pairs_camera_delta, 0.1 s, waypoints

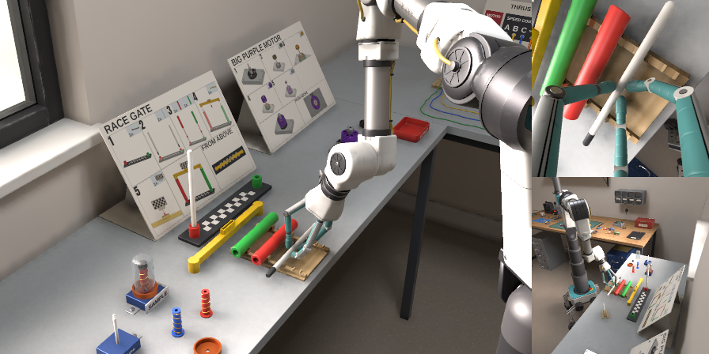R 66 163 1542, -36 66 65, 77 61 -19, 14, tips 0 -13 200, 12 8 199, -11 8 200. Base. Camera 957, 1 -86 -51

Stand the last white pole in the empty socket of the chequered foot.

position x=-3 y=-38 z=-15 rotation rx=+6.7 ry=-0.7 rz=-2.3 grip=-14 thumb thumb_x=+0 thumb_y=+9 thumb_z=-3 index index_x=-1 index_y=-4 index_z=-1 middle middle_x=+2 middle_y=-6 middle_z=-2 | base forward=+0 left=+0 turn_left=+0.1
